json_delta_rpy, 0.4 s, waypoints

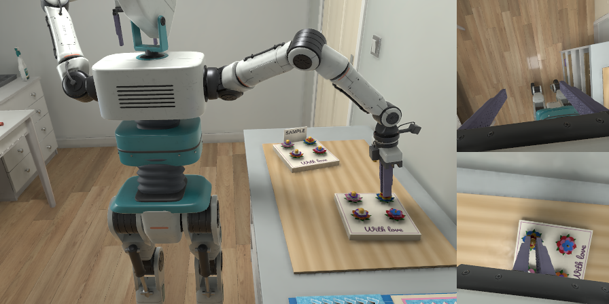R -121 -725 909, 0 -15 -99, -100 1 0, 13. L 418 135 1280, 0 0 -100, 0 -100 0, 128. Base. Camera -1089 -287 1560, 89 4 -46, 3 -100 -3

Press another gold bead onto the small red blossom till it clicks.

{"right": {"position": {"x": 0.0, "y": -0.2, "z": 0.6}, "grip": 0.22}, "left": {"position": {"x": 0.1, "y": 0.2, "z": -0.4}}}
